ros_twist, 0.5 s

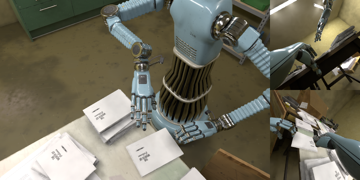R 502 153 118, 0 0 -100, 57 82 0, 50, tips 51 125 83, 25 165 123, 4 218 91, -19 206 88, -43 176 76. L 415 322 -4, 71 -19 -68, -66 14 -74, 70, tips 16 -46 128, 25 -133 127, 7 -132 127, -11 -133 122, -27 -135 106. Camera 845 543 863, -37 -51 -77, -81 59 0

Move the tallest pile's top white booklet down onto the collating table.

right_twist: {linear: {x: 0.001, y: 0.013, z: -0.049}, angular: {x: 0.00, y: 0.00, z: 0.00}}
right_gripper: {position: 0.050}
right_thumb: {thumb_x: 0.000, thumb_y: 0.000, thumb_z: 0.000}
right_index: {index_x: 0.000, index_y: 0.000, index_z: 0.000}
right_middle: {middle_x: 0.000, middle_y: 0.000, middle_z: 0.000}
right_ring: {ring_x: 0.000, ring_y: 0.000, ring_z: 0.000}
right_little: {little_x: 0.000, little_y: 0.000, little_z: 0.000}
left_twist: {linear: {x: -0.027, y: 0.004, z: -0.011}, angular: {x: 0.15, y: 0.56, z: 0.13}}
left_gripper: {position: 0.070}
left_thumb: {thumb_x: 0.000, thumb_y: 0.000, thumb_z: 0.000}
left_index: {index_x: 0.000, index_y: 0.000, index_z: 0.000}
left_middle: {middle_x: 0.000, middle_y: 0.000, middle_z: 0.000}
left_ring: {ring_x: 0.000, ring_y: 0.000, ring_z: 0.000}
left_little: {little_x: 0.000, little_y: 0.000, little_z: 0.000}
